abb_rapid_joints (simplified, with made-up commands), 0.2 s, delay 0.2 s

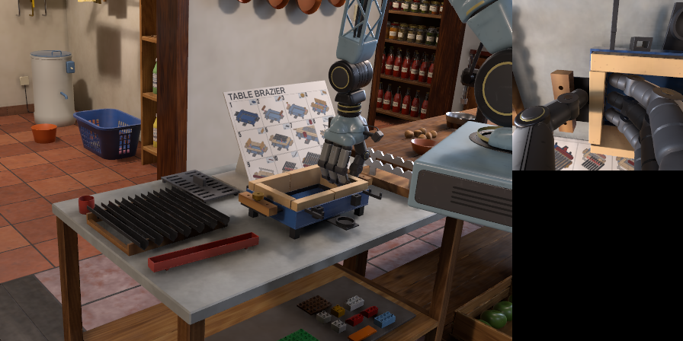R joints 21 37 -6 131 -13 12 -86, 478 -245 90, -3 -11 -99, 29 95 -11, 27, tips 0 -26 176, 30 24 178, 0 24 178, -30 24 178. Torso joints 629. Base. Camera -73 1109 599, 49 -80 -33, -84 -54 5
MoveAbsJ [21.1,36.7,-6.3,130.7,-13.2,11.7,-86.3], v10, fine, tool0;
g_MoveTo 27.3;
Set_thumb [0.0,-26.4,175.5];
Set_index [30.3,24.2,177.9];
Set_middle [0.0,24.2,177.9];
Set_ring [-30.3,23.9,177.5];
Set_torso [629.2];
Set_base [0.0,0.0,0.0];

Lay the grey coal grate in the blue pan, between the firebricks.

MoveAbsJ [21.5,32.2,-4.1,130.0,-12.4,17.0,-86.3], v150, fine, tool0;
g_MoveTo 26.2;
Set_thumb [0.0,-25.4,175.5];
Set_index [30.3,24.0,177.8];
Set_middle [0.0,24.1,177.8];
Set_ring [-30.3,24.4,177.3];
